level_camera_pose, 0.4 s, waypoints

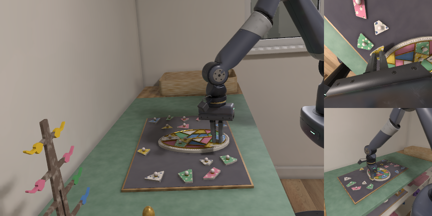R 156 412 986, 1 100 -1, -94 1 35, 11. Base. Camera 484, -2 28 96, 100 8 0
R539603496501600499406501535011 B500500500

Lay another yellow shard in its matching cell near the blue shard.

R536605511501600500400501502000
